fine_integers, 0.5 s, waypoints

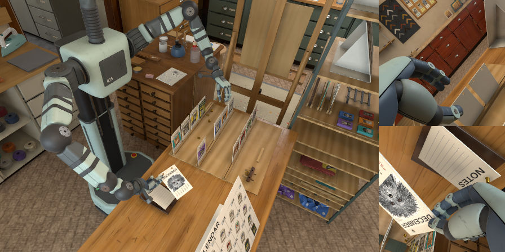R 520 -177 142, 23 97 -2, -24 3 -97, 0, tips 13 37 104, 20 46 105, 6 46 105, -8 29 53. L 539 327 263, 31 -30 -90, -88 27 -39, 33, tips 12 -17 104, 20 -62 105, 6 -62 105, -9 -34 55. Base. Camera 915 -620 1048, -37 61 -71, 83 55 4
51994,-17732,14220,-15484,3767,44,0,1305,3678,10351,1955,4624,10463,623,4603,10461,-840,2855,5350,53867,32665,26253,-17284,24347,-6696,3292,1234,-1665,10428,1981,-6195,10513,561,-6238,10509,-864,-3395,5539,0,0,0

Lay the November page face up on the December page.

50762,-28679,7610,-17181,-324,542,48,1486,5371,9540,1782,3754,10095,440,3836,10085,-843,2854,5361,52107,46871,20758,-21598,21522,-2380,3359,1264,-1679,10420,1979,-6203,10511,504,-6244,10487,-868,-3415,5492,-9,-5,4
